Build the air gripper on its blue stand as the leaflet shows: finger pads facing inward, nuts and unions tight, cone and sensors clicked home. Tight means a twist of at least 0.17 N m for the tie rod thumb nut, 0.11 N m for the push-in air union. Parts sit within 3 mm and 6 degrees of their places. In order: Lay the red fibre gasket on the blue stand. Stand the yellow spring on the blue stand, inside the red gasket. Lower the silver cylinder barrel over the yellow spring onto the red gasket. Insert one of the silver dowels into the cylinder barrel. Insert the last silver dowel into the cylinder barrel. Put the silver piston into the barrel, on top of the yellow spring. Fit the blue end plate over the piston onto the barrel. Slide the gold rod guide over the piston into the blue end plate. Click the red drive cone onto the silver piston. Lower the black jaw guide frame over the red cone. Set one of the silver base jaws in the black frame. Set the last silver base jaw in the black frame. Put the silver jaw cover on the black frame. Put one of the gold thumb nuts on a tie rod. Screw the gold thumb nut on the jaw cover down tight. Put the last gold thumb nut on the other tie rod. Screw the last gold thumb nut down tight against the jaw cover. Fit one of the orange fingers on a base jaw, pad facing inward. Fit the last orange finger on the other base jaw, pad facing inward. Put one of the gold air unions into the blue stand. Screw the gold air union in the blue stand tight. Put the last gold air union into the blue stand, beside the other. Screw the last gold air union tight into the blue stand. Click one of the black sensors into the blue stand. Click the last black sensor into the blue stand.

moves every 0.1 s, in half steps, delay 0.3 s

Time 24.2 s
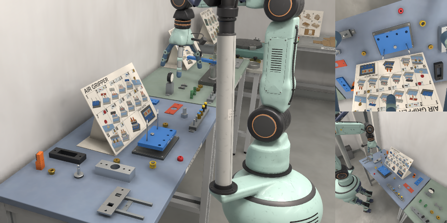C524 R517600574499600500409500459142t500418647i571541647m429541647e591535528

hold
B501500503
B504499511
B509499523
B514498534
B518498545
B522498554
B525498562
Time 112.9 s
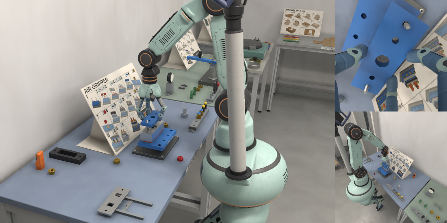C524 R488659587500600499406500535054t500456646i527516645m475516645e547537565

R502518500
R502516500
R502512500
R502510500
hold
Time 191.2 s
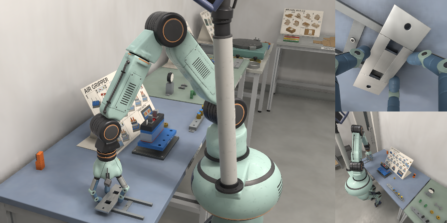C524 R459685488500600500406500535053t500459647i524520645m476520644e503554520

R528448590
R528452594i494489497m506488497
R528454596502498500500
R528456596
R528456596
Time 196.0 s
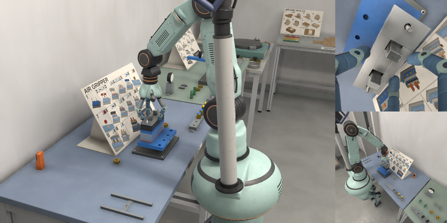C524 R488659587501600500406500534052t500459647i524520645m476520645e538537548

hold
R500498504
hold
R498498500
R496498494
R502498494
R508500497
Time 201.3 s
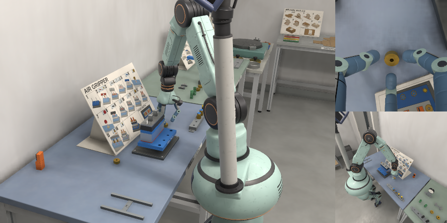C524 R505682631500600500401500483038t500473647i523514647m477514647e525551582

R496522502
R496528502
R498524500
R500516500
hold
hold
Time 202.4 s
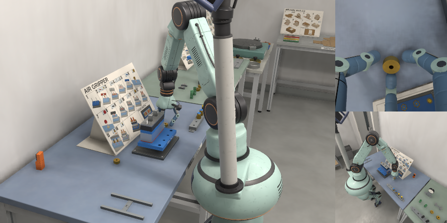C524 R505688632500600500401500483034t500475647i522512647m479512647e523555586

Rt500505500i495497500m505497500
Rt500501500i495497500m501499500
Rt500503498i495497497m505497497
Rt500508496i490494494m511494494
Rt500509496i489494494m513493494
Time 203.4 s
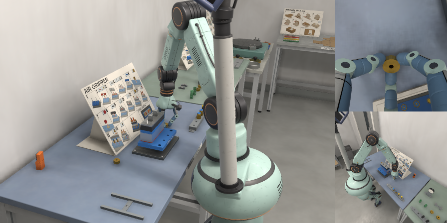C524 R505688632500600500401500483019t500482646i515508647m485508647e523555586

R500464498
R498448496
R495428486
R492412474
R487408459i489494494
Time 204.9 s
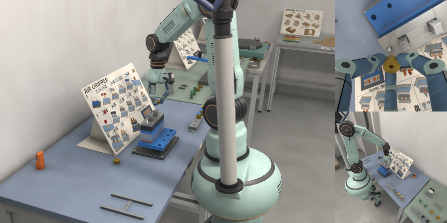C524 R494645598500600501401500484018t500483646i515509647m485508646e543536546

R473512424
R482536447
R490550473
R495542488i485491491m515493492
R498526496
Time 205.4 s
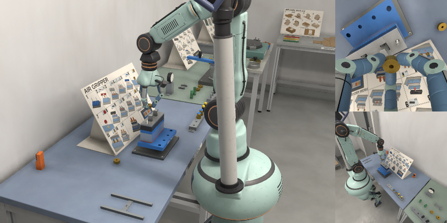C524 R487642575499600501401499484018t500483646i515509647m485508646e553535539

R500514498
R500506500
Rt500508497i490493495m511496495
hold
R500500500
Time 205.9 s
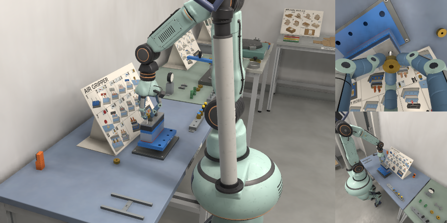C524 R486650572499600500401499484018t500483646i515508646m485508646e548535542

Ri489494494
hold
R500504500498500498500
R502506500498500496500
R502506500498500496500
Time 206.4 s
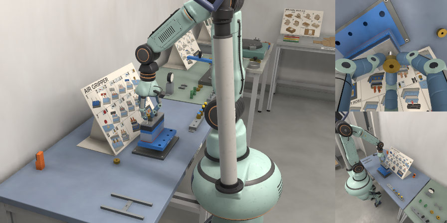C524 R486650573499600500401499484019t500482646i516508647m486509646e548535542

R500506500
R500508500
R500510500
R500512500
R500512500t500509495i487493493m511493494
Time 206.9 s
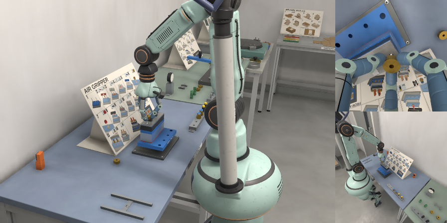C524 R486652573501600499401501484019t500482646i516508647m486509646e546536543

R500510500
R502510498t500508496i489494494m510494495
Rt500507497
R500502500t500508497i489493494m512494495
Rt500509496i488492493m514493493
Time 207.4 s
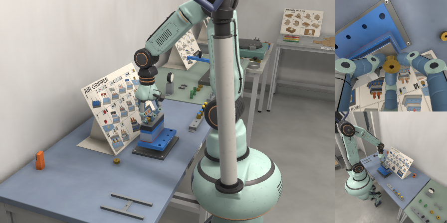C524 R486655573501600499401501484019t500483646i515509646m485508646e544536544

Rt500510495i486491492m515493492
Rt500508496i489493494m512494494
Rt500503499i496498498m504498498
Rt500499500i501501500m499501500
Rt500497500i503502500m497502500
Rt500495500i504502500m496502500
Rt500484500i514507500m486508500
Rt500487500i512506500
Rt500491500m492505500
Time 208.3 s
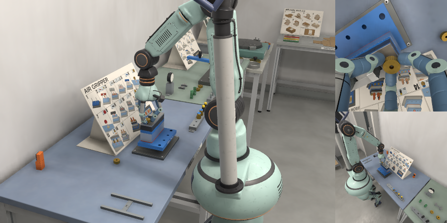C524 R486655573501600499401501484024t500480646i517510646m482510647e544536544

Ri503502500
hold
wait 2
R513496509510500499500
R521494517516500497500
R517496519512500497500
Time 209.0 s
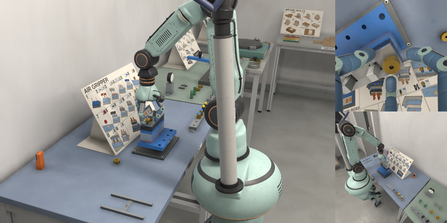C524 R486655573501600499401501483052t500466646i529517646m471517647e544536544

R505498520
R491500519
R481500517
R482500523i493500499
R488496529i490500499
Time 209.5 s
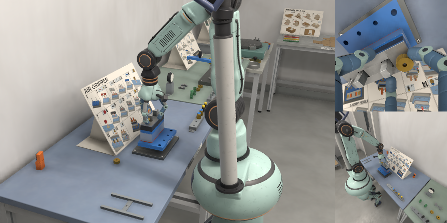C524 R489654577502600506401503484054t500466646i532517647m471517647e546536543

R495482522i487498498
R511470509i485494498
R537478489i487491497
R557498476i494493499
R535518482i502499500
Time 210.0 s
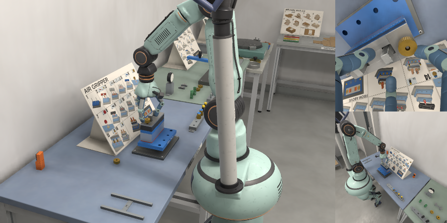C524 R486653582502600506401503484057t500466646i535524648m471517647e543536545

R500530494i506501501
R478524495
R471508492
R472500498i501505501
R470500508i502506501
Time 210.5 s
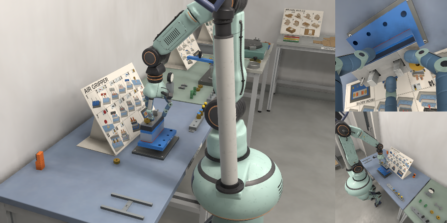C524 R493653579502600507401503484049t500466646i526516646m471517647e549535542

R473498522i499507501
R482496529i494507500
R496480524i488504499
R511468511i483500498
R538478491i483497498
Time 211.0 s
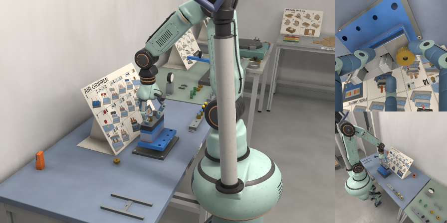C524 R487654579503600506401504483058t500466646i541514647m471517647e543536545

R557498478i486494498
R535518484i498496500
R498528494i504497500
R478522495
R471508492i504501501
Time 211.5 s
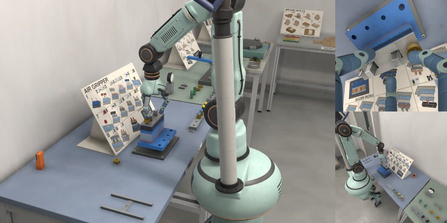C524 R493650580502600507401503484051t500466646i525520646m471517647e550535541

R472502496i503505501
R470500508i503506501
R473498522i501508501
R482496531i495508501
R494480524i489506500
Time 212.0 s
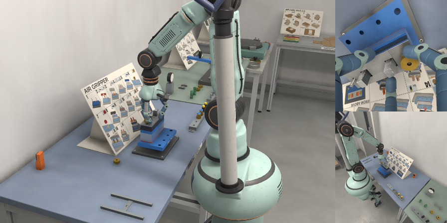C524 R489654577503600506401504483051t500466646i532509646m471517647e545536543

R509468511i484501499
R538476491i483497497
R557498478i486494497
R535518482i496496499
R498530494i503497501
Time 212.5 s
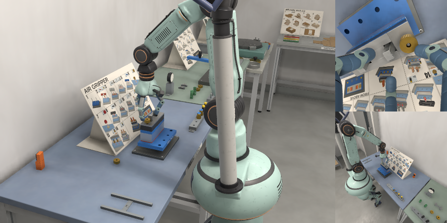C524 R486651582502600506401503484058t500466646i536525648m471517647e545536544

R478522495i505498501
R471508492
R470500498i502505501
R471500510i502506501
R475500522
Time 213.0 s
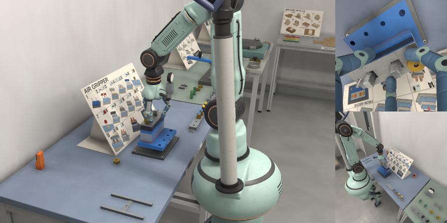C524 R492654578503600506401504484050t500466646i528512646m471517647e547535542

R482496529i494507500
R494480524i488504500
R509468511i483500499
R538476491i483497498
R557498478i486494497
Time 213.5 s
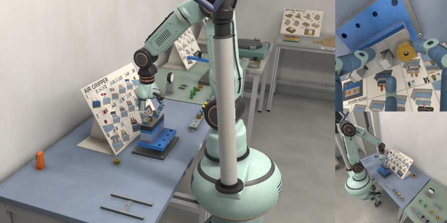C524 R486654580503600506401504483061t500466646i543518648m471517647e542536545

R535518482i498496499
R500528494i504497500
R478522495
R471508492i504501501
R472502498
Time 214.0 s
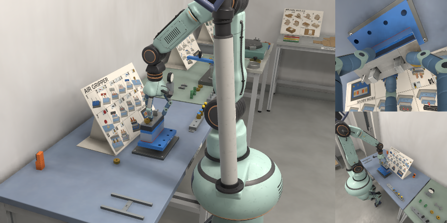C524 R494652579502600507401503484050t500466646i524519646m471517647e550535541

R471500510i502506502
R473500522i498509501
R482496529i493510500
R494480524i487507499
R505468514i484500498
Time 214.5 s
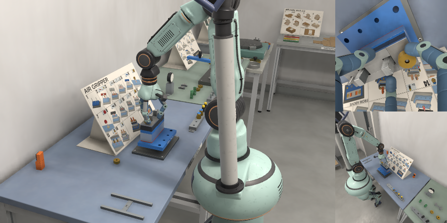C524 R488654578503600506401504483055t500466646i537511647m471517647e544536544

R508474503i487495498
Ri495496499
Ri502496500
hold
R504500498
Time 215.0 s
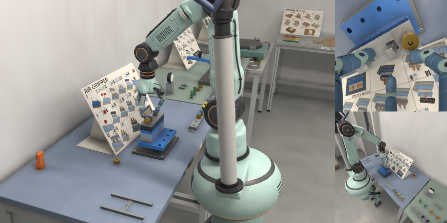C524 R487650582502600507401503484052t500466646i527521647m471517647e545536544

R529502486
R553508476i501500500
R533520484
R498530494
R478524495
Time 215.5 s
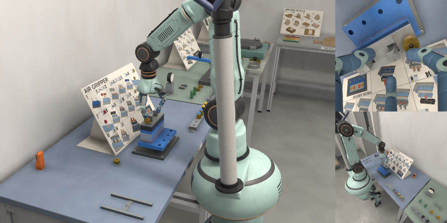C524 R489650581503600507401504484051t500466646i529517646m471517647e547535542

R471508492
R472500498i500504501
R471500510i499507501
R476500524i496508501
R484496531i491508500
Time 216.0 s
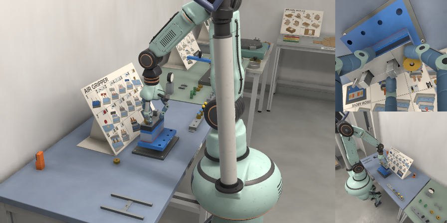C524 R490655578503600506401504484051t500466646i531511646m471517647e546536543

R496480524i486505499
R511468509i485498498
R537476489i489495498
R555498476i498495499
R533520482i503497500
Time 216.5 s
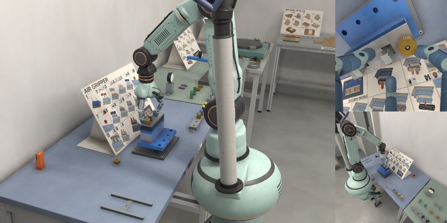C524 R485653582503600506401504484057t500466646i534524648m471517647e543536545

R500530494
R478522495
R471508492i502500501
R470502498i501504501
R471500510i501505501
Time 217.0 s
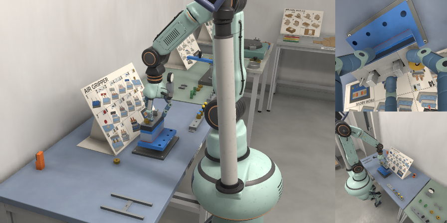C524 R493654579502600507401503484051t500466646i528517646m471517647e548535542

R476498524i497509501
R484496529i492509500
R494480524i486506499
R509468511i484500498
R537478489i487495497
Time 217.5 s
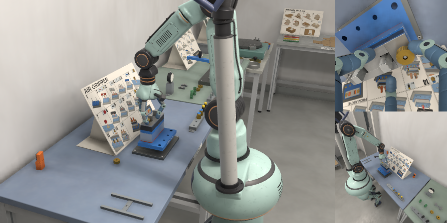C524 R487655579503600506401504483058t500466646i541514648m471517647e543536545

R557498476i497495499
R533518482i502496500
R498530494i504498501
R478524495
R471508492
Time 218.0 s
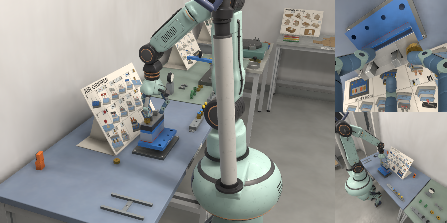C524 R493651580502600507401503484051t500466646i525519646m471517647e550535541

R472500498i500505501
R471500510i500505501
R474500524i497508501
R484496531i492508500
R496480524i486505499
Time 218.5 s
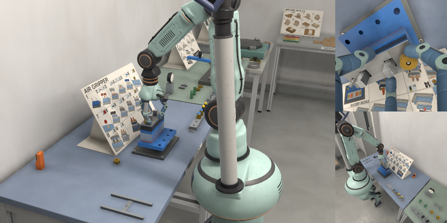C524 R489655577503600506401504483052t500466646i533511646m471517647e545536544

R511468509i485499498
R537478489i488494497
R555498476i497495499
R533518482i503496500
R500528494
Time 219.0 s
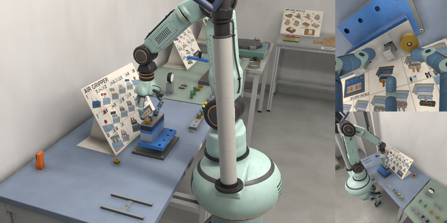C524 R486651582503600506401504484054t500466646i529523647m471517647e544536544

R478522495
R471508492
R472502498i501505501
R471500510i500508501
R473500522i498510501
